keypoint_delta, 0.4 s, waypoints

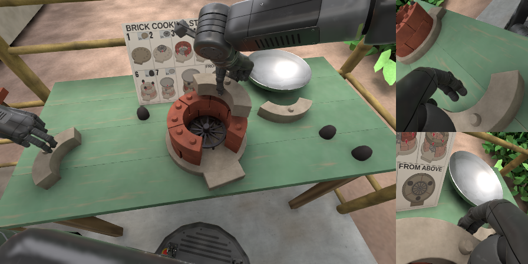R 82 362 416, 0 100 -1, 63 1 78, 41, tips 16 17 125, 24 72 126, 7 72 125, -10 43 56, -22 42 51. L -479 458 272, 0 100 -1, -99 0 13, 64, tips 15 -7 125, 24 -86 125, 6 -86 125, -10 -40 66, -22 -39 59. Base. Head 11 52. Camera 1342, -1 82 57, 100 1 0

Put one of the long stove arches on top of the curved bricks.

R502520502508500509489501487t502538487i498482495m499482494r500500500l500500500 L500500500496500501505500499t500500500i500500500m500500500r500500500l500500499 B500500500
